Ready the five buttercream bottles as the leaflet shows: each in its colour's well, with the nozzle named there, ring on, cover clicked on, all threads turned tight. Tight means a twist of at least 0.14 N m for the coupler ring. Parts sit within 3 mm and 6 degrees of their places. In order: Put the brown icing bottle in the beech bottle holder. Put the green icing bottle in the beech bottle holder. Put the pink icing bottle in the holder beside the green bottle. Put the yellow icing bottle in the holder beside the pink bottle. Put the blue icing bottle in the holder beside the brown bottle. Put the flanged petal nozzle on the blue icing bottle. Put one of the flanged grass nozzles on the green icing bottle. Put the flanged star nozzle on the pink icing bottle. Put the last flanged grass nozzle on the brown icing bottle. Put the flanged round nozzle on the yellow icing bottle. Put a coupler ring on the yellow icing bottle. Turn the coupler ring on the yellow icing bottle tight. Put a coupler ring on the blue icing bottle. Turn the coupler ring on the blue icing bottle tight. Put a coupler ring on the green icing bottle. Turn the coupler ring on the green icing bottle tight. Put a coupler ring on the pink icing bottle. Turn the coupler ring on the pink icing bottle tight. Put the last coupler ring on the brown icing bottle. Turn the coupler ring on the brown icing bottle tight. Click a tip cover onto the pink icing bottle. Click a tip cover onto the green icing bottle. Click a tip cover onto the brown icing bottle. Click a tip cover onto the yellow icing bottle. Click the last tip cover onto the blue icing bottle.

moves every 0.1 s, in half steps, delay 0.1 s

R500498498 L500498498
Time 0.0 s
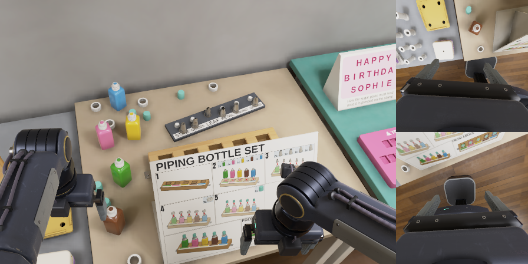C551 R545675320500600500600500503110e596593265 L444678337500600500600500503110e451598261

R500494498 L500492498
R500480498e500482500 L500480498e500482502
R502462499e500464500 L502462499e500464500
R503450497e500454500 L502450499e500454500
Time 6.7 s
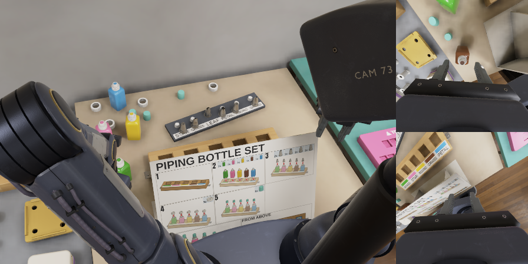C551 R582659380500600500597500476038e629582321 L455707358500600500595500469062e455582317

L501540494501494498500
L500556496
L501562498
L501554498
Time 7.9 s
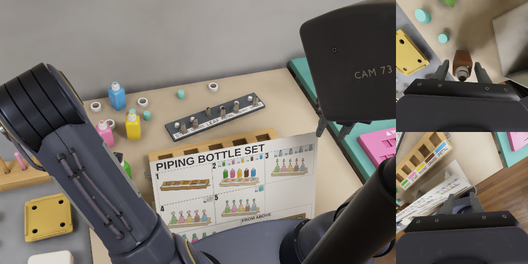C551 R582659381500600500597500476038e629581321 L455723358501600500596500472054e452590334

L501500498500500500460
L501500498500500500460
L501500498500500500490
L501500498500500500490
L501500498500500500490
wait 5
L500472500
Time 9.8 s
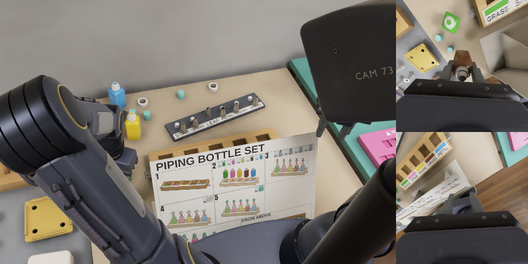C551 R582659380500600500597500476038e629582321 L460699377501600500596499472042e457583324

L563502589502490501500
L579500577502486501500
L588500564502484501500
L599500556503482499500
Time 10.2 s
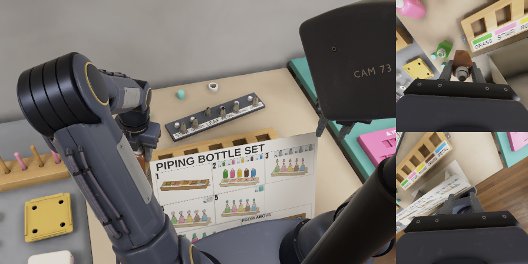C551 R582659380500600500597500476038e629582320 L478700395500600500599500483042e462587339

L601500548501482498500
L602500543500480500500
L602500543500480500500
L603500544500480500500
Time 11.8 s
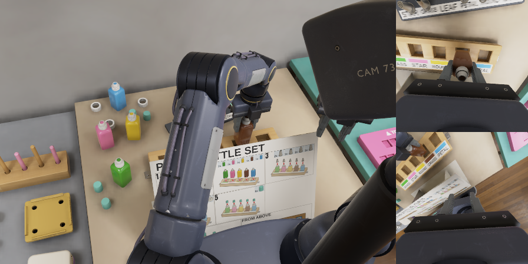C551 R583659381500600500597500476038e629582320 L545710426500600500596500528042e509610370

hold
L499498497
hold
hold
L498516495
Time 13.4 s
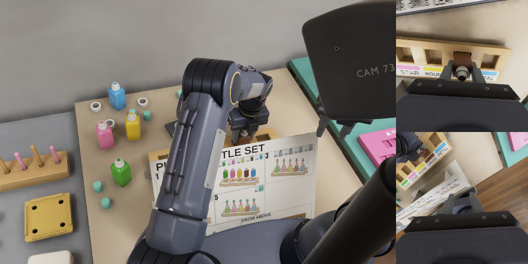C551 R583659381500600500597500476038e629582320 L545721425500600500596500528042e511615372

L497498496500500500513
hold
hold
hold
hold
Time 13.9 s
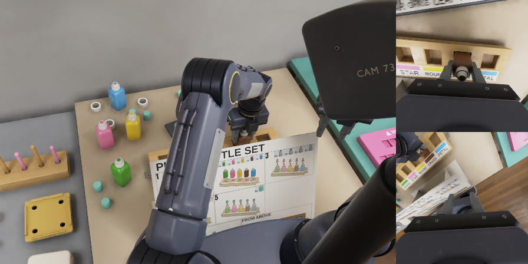C551 R583659381500600500597500476038e629582320 L545721425500600500596500528047e510615372

hold
hold
hold
L498470499500500500508
L498440499
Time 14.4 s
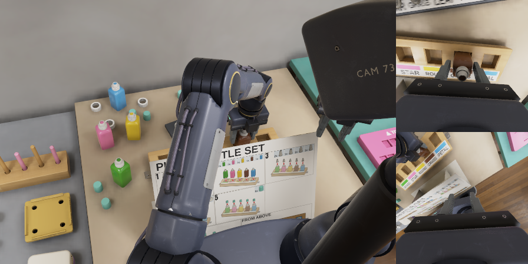C551 R583659381500600500597500476038e629582320 L545719425500600500596500528063e510614372

L493418496e477458479
L482420491500496500500
L450438482500490500500
L418468471500484500500
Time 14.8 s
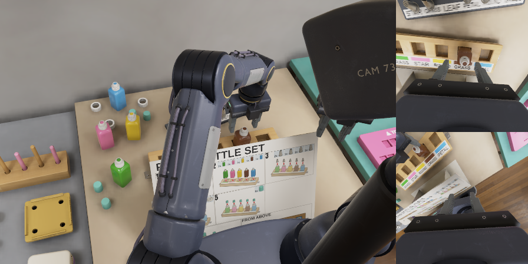C551 R583659381500600500597500476038e629581320 L538704422500600500595500532063e505604366

L395484466500480500500
L392490464500480500500
L388494463500478500500
L388494463498478499500
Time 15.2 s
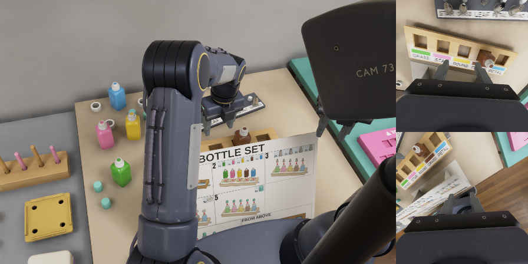C551 R582659381500600500597500476038e629581320 L516702415500600501589500546063e492595359

L388494463498478499500
L386496463499478502500
L386496463499478502500
L387496462500478500500
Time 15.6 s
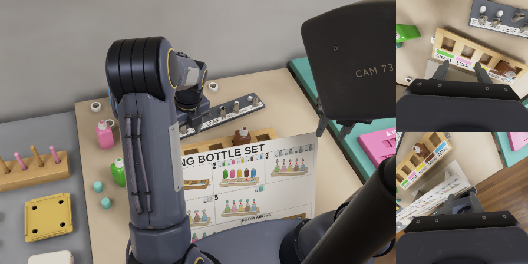C551 R582659381500600500597500476038e629581320 L495701409500600500581500558063e480590352

L390496463500478500500
L390496463500478500500
L392496464500480500500
L396500465500480500500
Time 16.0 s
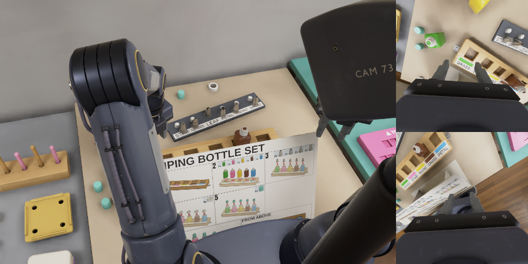C551 R582659381500600500597500476038e629581320 L473701402501600500571499570063e470588345

L403504468499482502500
L418510472499484502500
L446522482500490500500
L472534489500494500500
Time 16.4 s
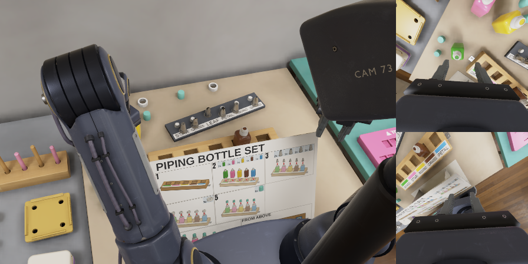C551 R582659380500600500597500476038e629581320 L455704396501600500563500578063e463588342

L493526496
hold
hold
hold
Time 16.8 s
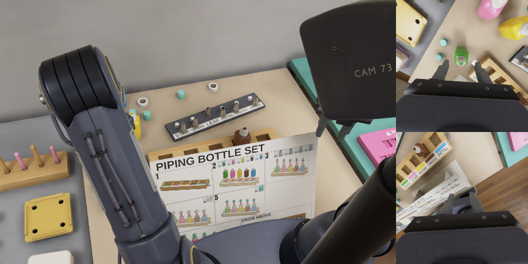C551 R582659381500600500597500476038e629581320 L455707396500600500562500578063e463590344

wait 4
L503498499
hold
hold
hold
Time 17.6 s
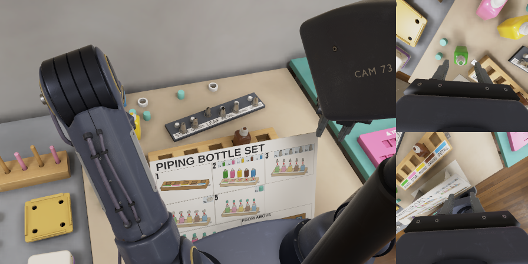C551 R582659381500600500597500476038e629581320 L455707396500600500562500578063e463590344

L501520494500498500500
L502540492500494500500
L502556492
L500560496
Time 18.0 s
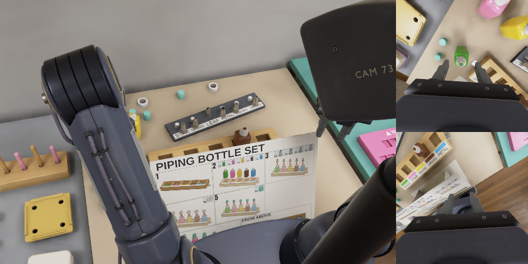C551 R582659380500600500597500476038e629581320 L456712395500600500560500580063e463593348

L500554496
L501542498
L501522498
hold
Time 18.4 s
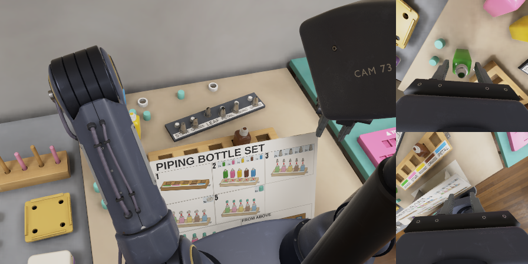C551 R582659381500600500597500476038e629581320 L456723395500600500560500580063e462598354

hold
L501498498500500500460
L500498500500500500460
L500498500500500500460
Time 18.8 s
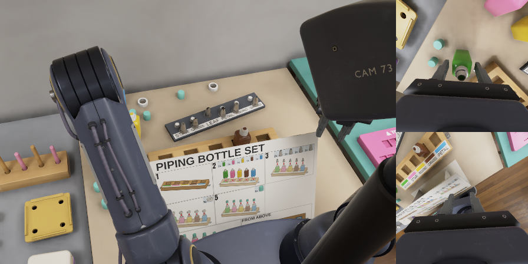C551 R582659380500600500597500476038e629581320 L456723395500600500560500580057e462598354

L501498498500500500460
L501498498500500500460
L499498497500500500490
L499498497502500501490
L499498497502500501490
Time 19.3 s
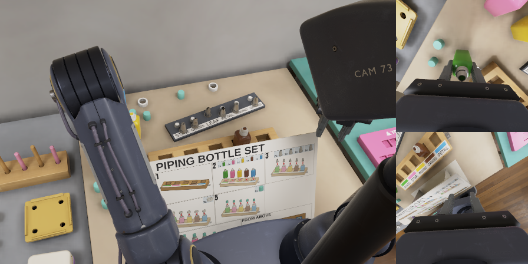C551 R582659381500600500597500476038e629581320 L456723395500600500560500580042e462598353

hold
hold
hold
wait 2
L508472502500504500500e498488483
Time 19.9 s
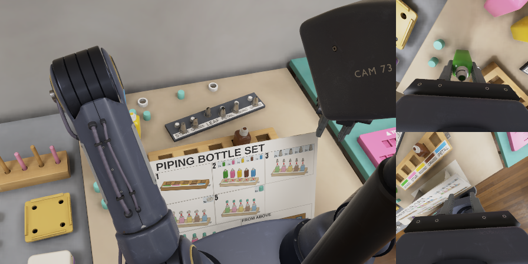C551 R582659381500600500597500476038e629581320 L455723395500600500560500580042e462598353

L520446506500510500500
L545434518500526500500
L572444527500540500500
L591458538500552500500
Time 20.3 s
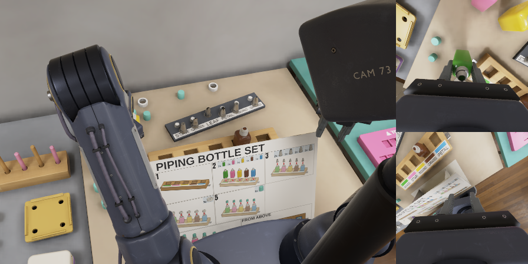C551 R582659380500600500597500476038e629582320 L466711399500600500576500565042e465593349

L596472541498556499500
L593484539500554500500
L586494535500548500500
L562508524500534500500
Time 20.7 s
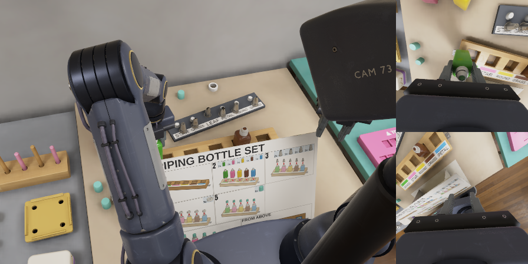C551 R582659381500600500597500476038e629582320 L483708407500600500593501536042e472594353

L534518514500520500500
L512516504
hold
L499498497
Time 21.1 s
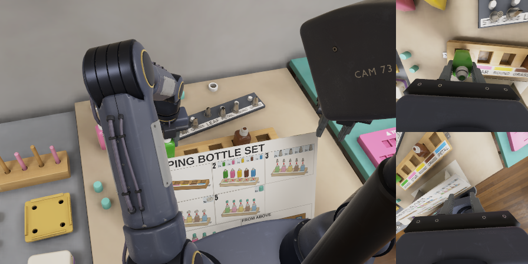C551 R582659381500600500597500476038e629582320 L487711409500600499596501528042e474596357

hold
hold
hold
L500508496501500498500
L499520493
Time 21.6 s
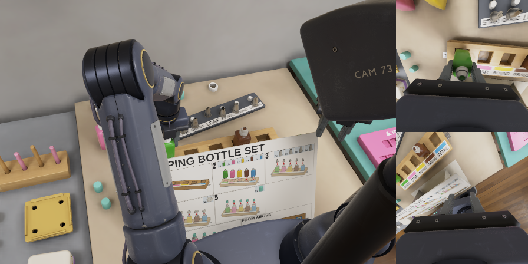C551 R582659381500600500597500476038e629582320 L488712409500600500596500528042e473596357

L499530493
L500534496
L499534497
L499528497
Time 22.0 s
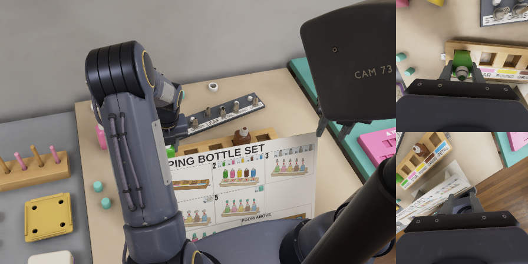C551 R582659381500600500597500476038e629582320 L487720408500600500596500528042e474600360

L499516497
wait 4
L499500497
hold
hold
L499500497500500500514
hold
hold
hold
